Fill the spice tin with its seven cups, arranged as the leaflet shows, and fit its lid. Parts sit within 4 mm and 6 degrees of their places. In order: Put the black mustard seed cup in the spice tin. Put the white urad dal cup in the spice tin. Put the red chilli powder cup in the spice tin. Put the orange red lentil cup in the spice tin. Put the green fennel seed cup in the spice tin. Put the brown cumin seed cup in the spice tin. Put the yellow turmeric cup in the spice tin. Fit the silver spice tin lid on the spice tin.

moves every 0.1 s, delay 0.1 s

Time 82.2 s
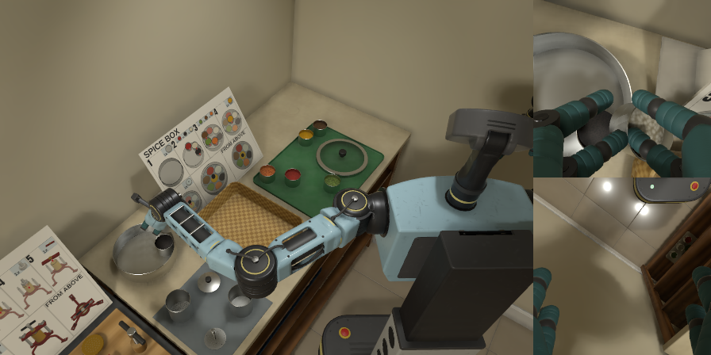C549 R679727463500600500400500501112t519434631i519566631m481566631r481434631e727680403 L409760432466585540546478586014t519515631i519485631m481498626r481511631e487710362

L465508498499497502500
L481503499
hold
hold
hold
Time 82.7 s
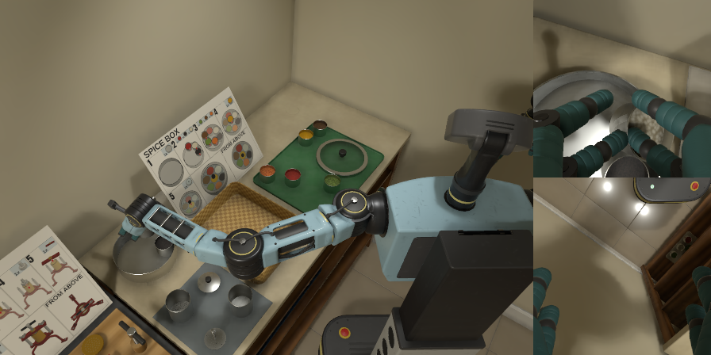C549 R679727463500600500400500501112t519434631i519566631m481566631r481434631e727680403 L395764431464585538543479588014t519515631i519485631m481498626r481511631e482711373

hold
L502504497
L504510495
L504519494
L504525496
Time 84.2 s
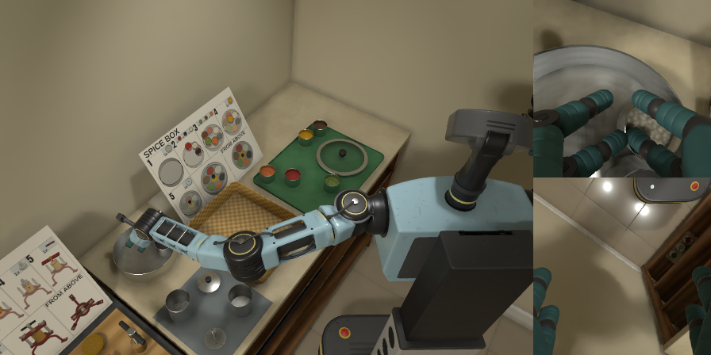C549 R679727463500600500400500501112t519434631i519566631m481566631r481434631e726680403 L396778430463585538543479588014t519515631i519485631m481498626r481511630e482714373

Lm500487505r500506499
Lm500490502r500505500
Lm500497500r500500501
L501499499m500501500r500498501
Lr500497501
hold
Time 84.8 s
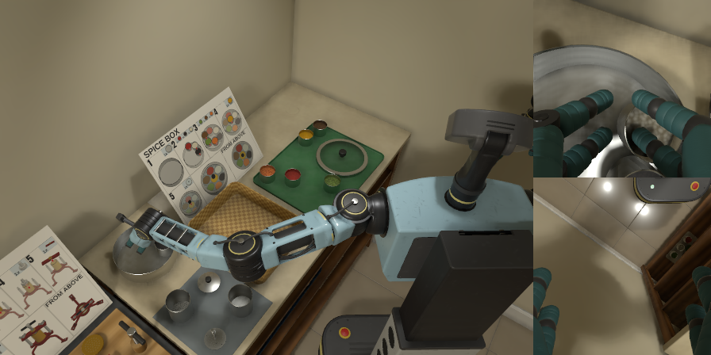C549 R679727463500600500400500501112t519434631i519566631m481566631r481434631e726680403 L396778430463585538543479588014t519515631i519485631m481485631r481516631e482714373

Lr500496500
Lr500495499
L500500499r500494499
Lr500494499
Lr500496499
L500499499r500498499
L500492499r500501499e501501498
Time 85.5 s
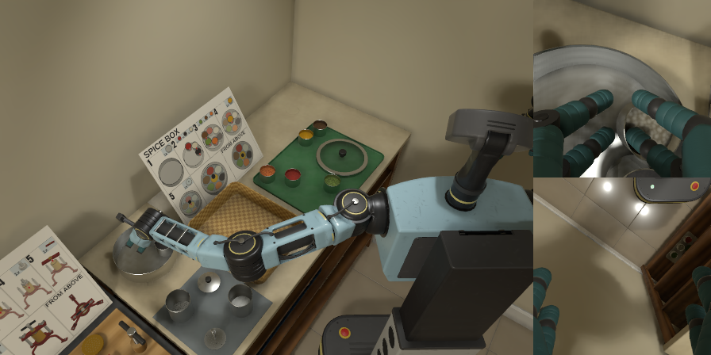C549 R679727463500600500400500501112t519434631i519566631m481566631r481434631e726680403 L396778430463585538543479588014t519515631i519485631m481486631r481511631e482714373

L502482500r500503499e503498494
L509467503500501500500r500504500
L519458505500502500500r500502501
L535463511500503500500
L550475516500504500500e515488471
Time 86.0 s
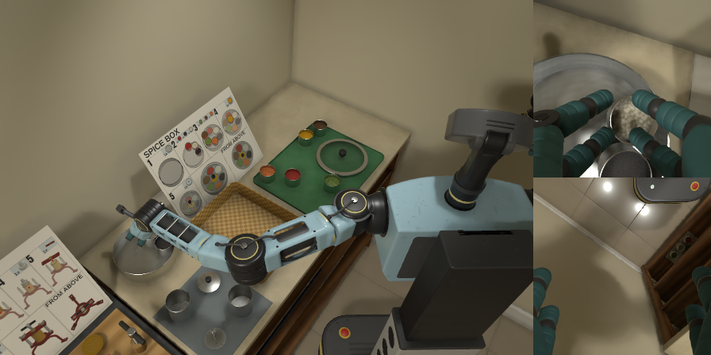C549 R679727463500600500400500501112t519434631i519566631m481566631r481434631e726680403 L400768431463585538544479587014t519515631i519485631m481486631r481514631e483712370

L559486521501504500500e515492473
L563491524501505499500e514494477
L563494527501505499500e511493483
L562496530500506499500e508493489
L560497532500506499500e503493496
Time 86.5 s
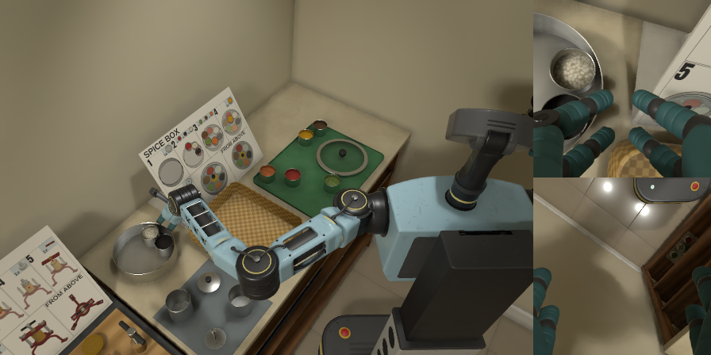C549 R679727463500600500400500501112t519434631i519566631m481566631r481434631e726680403 L427762442465584541550480584014t519515631i519485631m481486631r481514631e490707358

L559498534500506499500e499497501
L559499535500506499500
L558499536500506499500
L558500536500506499500
L558499537501507499500e488502519
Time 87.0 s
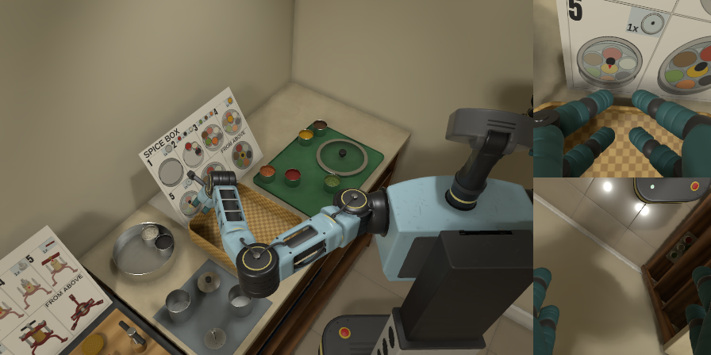C549 R679727463500600500400500501112t519434631i519566631m481566631r481434631e727680403 L449761455468585543556480580014t519515631i519485631m481486631r481514631e489706359

L558500536501507499500
L557499536500506499500
L557500535500506499500
L557500536500506499500
L557502535500506499500e483505541
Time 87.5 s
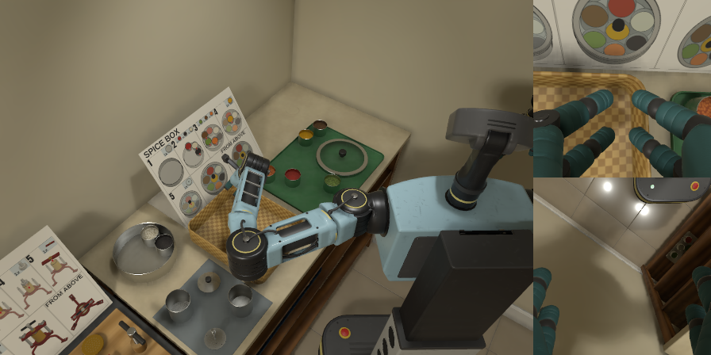C549 R679727463500600500400500501112t519434631i519566631m481566631r481434631e727680403 L474761471473585546563480575014t519515631i519485631m481486631r481514631e483706369

L557504535500505500500
L556506535501505500500
L556509535501505500500
L554512533
L550516530500504499500
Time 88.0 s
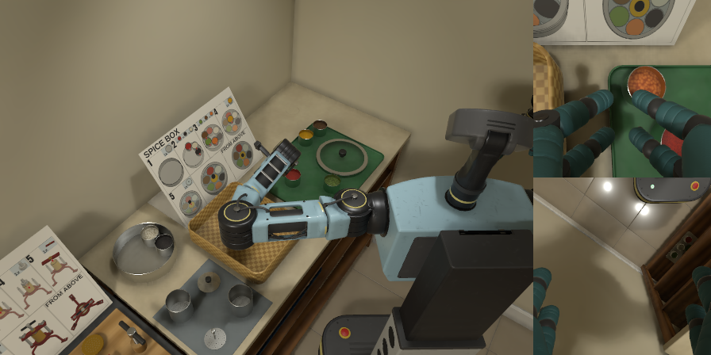C549 R679727463500600500400500501112t519434631i519566631m481566631r481434631e726680403 L498764487476585548568480570014t519515631i519485631m481486631r481514631e477707390

L537519522
L523519513
L510514505501501500500
hold
hold
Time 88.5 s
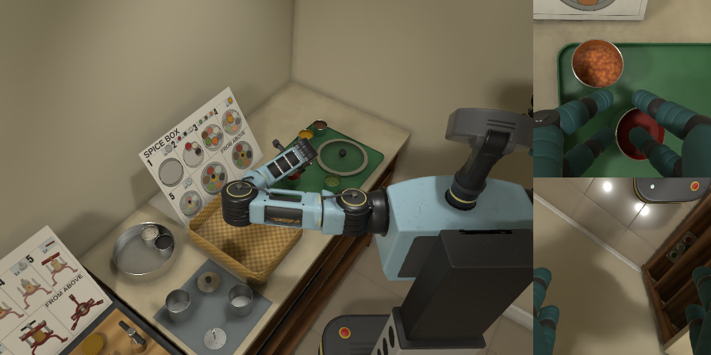C549 R679727463500600500400500501112t519434631i519566631m481566631r481434631e727680403 L511771494478585548570479568014t519515631i519485631m481486631r481514631e478709408

hold
hold
L500507499
L500515498
L500519498
L500517498
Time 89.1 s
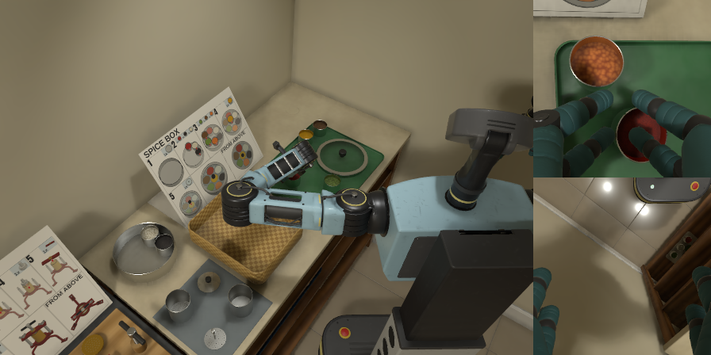C549 R679727463500600500400500501112t519434631i519566631m481566631r481434631e727680403 L511774494478585549570479568014t519515631i519485631m481486631r481514631e478710408

L500511499
hold
hold
hold
Lm500508499r500492499
L500500499m500513495r500487495
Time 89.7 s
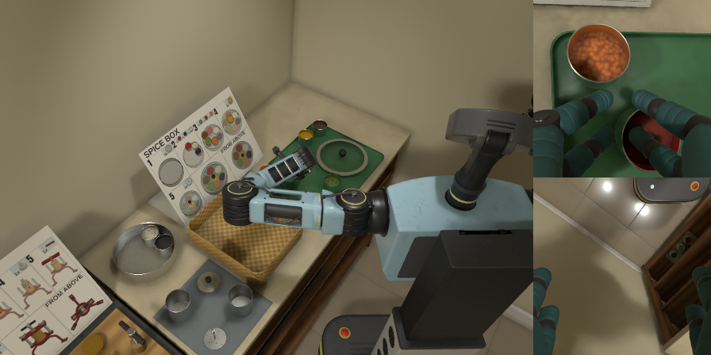C549 R679727463500600500400500501112t519434631i519566631m481566631r481434631e727680403 L511778494478585549570479568014t519515631i519485631m481486631r481514631e478710409

Lm500513494r500487494
Lm500513494r500487494
Lm500512494r500487494
hold
hold
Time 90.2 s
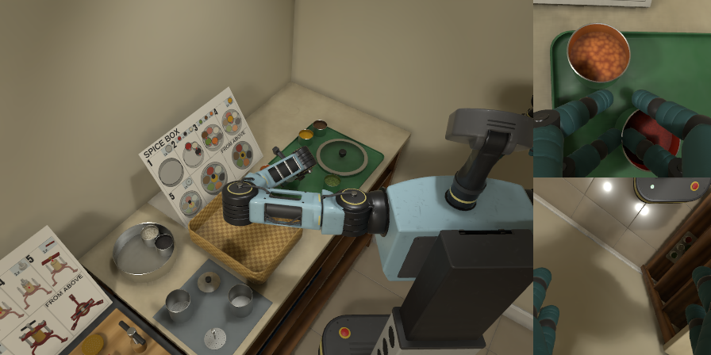C549 R679727463500600500400500501112t519434631i519566631m481566631r481434631e727680403 L511778494478585549570479568014t519515631i519485631m481493629r481507629e478710409

hold
hold
L500490499
L500479499
L498461497500499500500
L494450493500497500500
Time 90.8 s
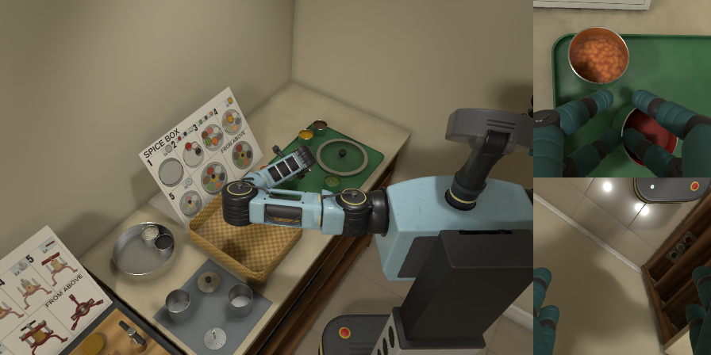C549 R679727463500600500400500501112t519434631i519566631m481566631r481434631e727680403 L511776494478585549570479568014t519515631i519485631m481493629r481507629e478710408

L480451484500494500500
L465462473500492500500
L452476464500491500500e501497445
L446485460500490500500e504499440
L444490458499489500500e509501442
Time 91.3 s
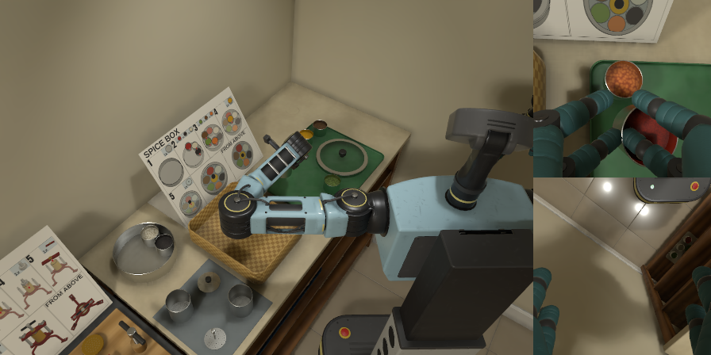C549 R679727463500600500400500501112t519434631i519566631m481566631r481434631e727680403 L501759487474584547565479573014t519515631i519485631m481493629r481507629e477707395

L444492458499489500500e513501445
L445494458499488500500e516501450
L445495458500487501500e517501454
L445497458500487501500e519500459
L445498457500487501500e519500464
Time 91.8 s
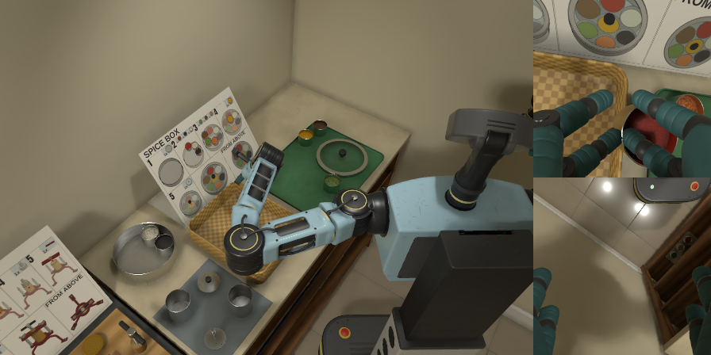C549 R679727463500600500400500501112t519434631i519566631m481566631r481434631e726680403 L477755470468585542552479583014t519515631i519485631m481493629r481507629e482707371

L445499457500487500500e518500470
L445499458500486500500e516500475
L445499458500486500500e514500480
L445499458500486501500e512500484
L445500458500486501500e510500487
